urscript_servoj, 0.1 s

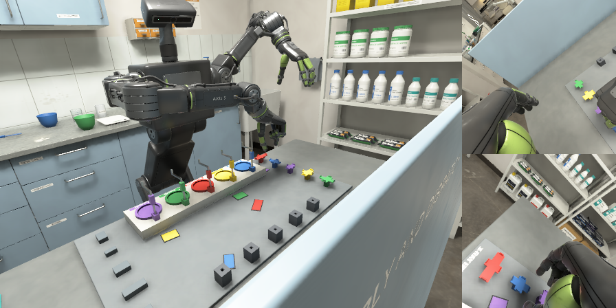R joints 91 13 -95 93 95 -47 -12, 425 126 103, 7 2 -100, 0 100 2, 25, tips 15 19 124, 15 75 125, 6 43 74, -10 40 66, -22 39 60. L joints -7 129 28 123 104 -57 53, 415 260 299, 0 0 -100, -100 0 0, 96, tips 15 12 123, 21 -106 124, 4 -106 125, -13 -107 122, -28 -104 102. Torso joints 435. Base. Camera 961 -511 423, -70 59 -39, 66 75 -6
servoj([1.5955, 0.2206, -1.6498, 1.6226, 1.6526, -0.8276, -0.2164]) # right
rq_move(187) # right
set_thumb([0.015, 0.019, 0.124]) # right
set_index([0.015, 0.075, 0.125]) # right
set_middle([0.006, 0.043, 0.074]) # right
set_ring([-0.010, 0.040, 0.066]) # right
set_little([-0.022, 0.039, 0.060]) # right
servoj([-0.1176, 2.2570, 0.4919, 2.1419, 1.8070, -1.0031, 0.9210]) # left
rq_move(0) # left
set_thumb([0.015, 0.012, 0.123]) # left
set_index([0.021, -0.106, 0.124]) # left
set_middle([0.004, -0.106, 0.125]) # left
set_ring([-0.013, -0.107, 0.122]) # left
set_little([-0.028, -0.104, 0.102]) # left
set_torso([0.435])
set_base([0.000, 0.000, 0.0000])

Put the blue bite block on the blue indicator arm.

servoj([1.5368, 0.1550, -1.6567, 1.5094, 1.7026, -0.8190, -0.2835]) # right
set_middle([0.006, 0.044, 0.074]) # right
set_little([-0.021, 0.039, 0.060]) # right
servoj([-0.1172, 2.2576, 0.4923, 2.1443, 1.8064, -1.0023, 0.9235]) # left
set_base([0.000, 0.000, 0.0001])
